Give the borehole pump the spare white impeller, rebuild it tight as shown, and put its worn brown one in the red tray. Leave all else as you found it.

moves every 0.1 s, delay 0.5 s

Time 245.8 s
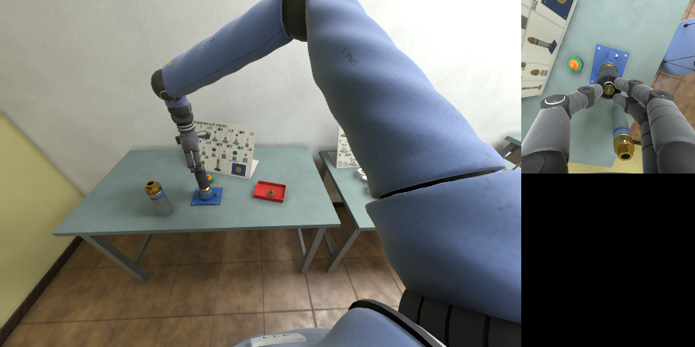C541 R427626403500600500533499405017t500479676i515519678m485519678e524494370 E484541

R500499497500448501500
R501499498500448500500e483485484
R500498498500447500500
R499498497500448501500
R500499498500449501500
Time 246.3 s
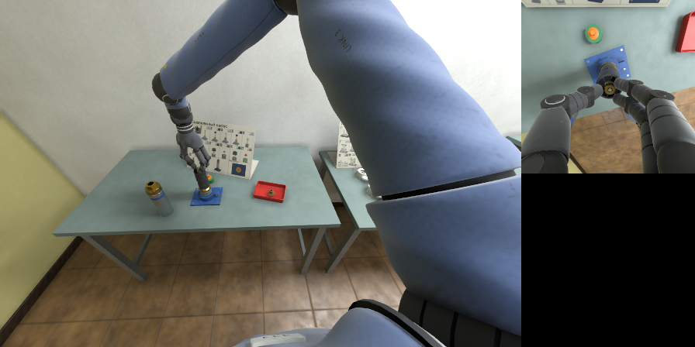C541 R427626403500600500597500477018t500479676i515519678m485519678e517483362 E484541

R501499499500451500500e488495490
R501498499500453500500e494500496
R501499498500463500500e499502501
R500499498500482500500
R499499499500495500500
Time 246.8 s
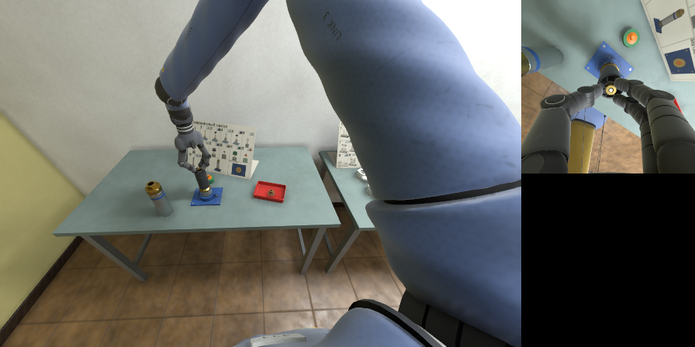C541 R427626402500600500572500569018t500479676i515519678m485519678e509474353 E484541

hold
R499498499500500500500
hold
hold
R500500499t500504501i500496501m500495500e502507506
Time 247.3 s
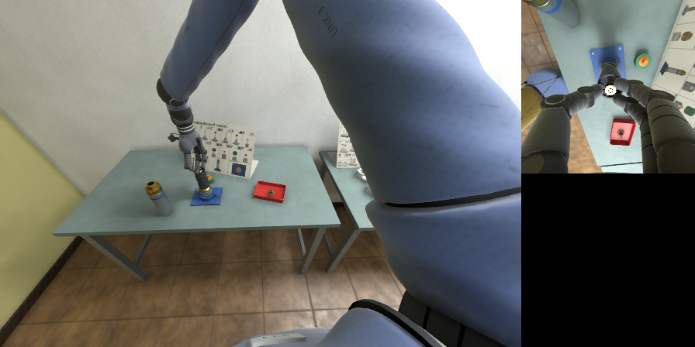C541 R428626402500600500518500598018t500479676i515519678m485519678e506471349 E484541

R500501499500499500500e504509509
Rt500505500i500496500m500495500
Rt500506500i500494500m500495500
Rt500501500i500494500m500495500
Ri500498500m500499500
Rt500505498i500497498m500497498
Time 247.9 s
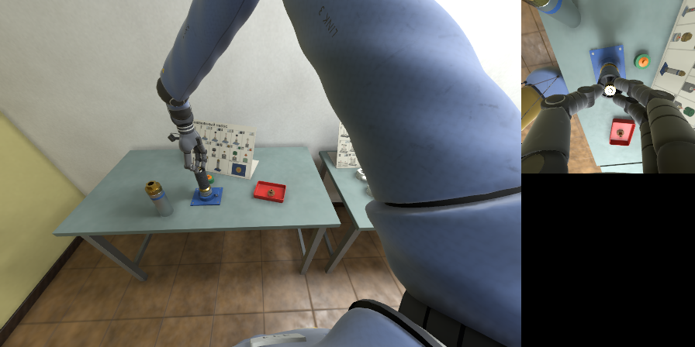C541 R428626402500600500518500598016t500480676i515519678m485519678e507472350 E484541

R499500498500503500500t500509496i500495497m500494497e502507506
R498500498500522500500t500512495i500493496m500492496e521523526
R499499499500542500500t500510496i500493497m500492497e529534536
R499499500500551500500i500492497m500491497
R498498500501553499500
